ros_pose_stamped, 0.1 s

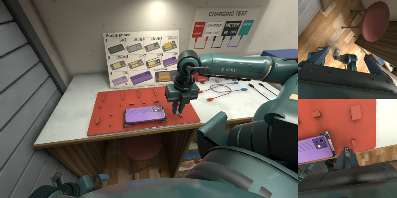R 300 -349 921, -1 0 -100, -47 -88 0, 15. L 325 54 689, 10 -38 -92, 4 -92 38, 110. Base. Head -37 42. Camera 96 -50 1289, 60 -45 -67, -60 -80 0
right_pose: {position: {x: 0.3004, y: -0.3494, z: 0.9208}, orientation: {x: 0.971, y: -0.241, z: -0.003, w: 0.001}}
right_gripper: {position: 0.0146}
left_pose: {position: {x: 0.3248, y: 0.0536, z: 0.6887}, orientation: {x: 0.980, y: 0.028, z: 0.046, w: 0.193}}
left_gripper: {position: 0.1100}
base: {forward: 0.0000, left: 0.0000, turn_left: 0.000}
head: {pan: -0.639, tilt: 0.728}

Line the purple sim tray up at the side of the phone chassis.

right_pose: {position: {x: 0.3056, y: -0.3023, z: 0.9218}, orientation: {x: 0.971, y: -0.241, z: -0.001, w: -0.003}}
right_gripper: {position: 0.0116}
left_pose: {position: {x: 0.3249, y: 0.0537, z: 0.6886}, orientation: {x: 0.980, y: 0.028, z: 0.046, w: 0.194}}
base: {forward: 0.0000, left: -0.0001, turn_left: 0.000}
head: {pan: -0.638, tilt: 0.728}
